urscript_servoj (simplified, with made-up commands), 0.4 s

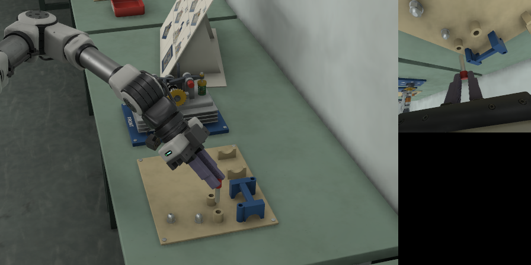R joints -52 86 98 135 121 48 -35, 641 -229 958, 35 -61 -71, 85 52 -2, 14. Torso joints 689. Base. Camera 82 -1001 1695, 47 69 -55, 83 -56 -1
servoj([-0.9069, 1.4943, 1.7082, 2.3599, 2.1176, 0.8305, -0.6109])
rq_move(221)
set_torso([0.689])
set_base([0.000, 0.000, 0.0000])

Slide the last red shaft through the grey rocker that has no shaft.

servoj([-1.0978, 1.5507, 1.5607, 2.3202, 1.6693, 0.8166, -0.5156])
rq_move(254)
